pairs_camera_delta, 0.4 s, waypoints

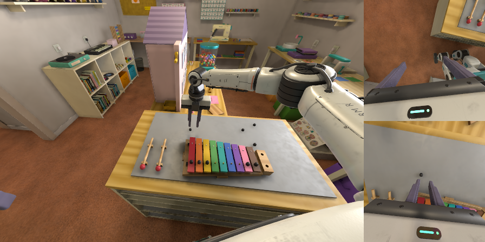R 63 16 647, 0 73 69, 99 7 -7, 30. L -415 169 225, 0 72 70, 97 -17 17, 128. Base. Head -14 44. Camera 537, 0 -72 -69

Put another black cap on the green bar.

R: position x=-13 y=+6 z=+27 rotation rx=+0.7 ry=-0.1 rz=+0.1 | L: position x=+0 y=+0 z=+0 rotation rx=+0.0 ry=+0.0 rz=+0.0
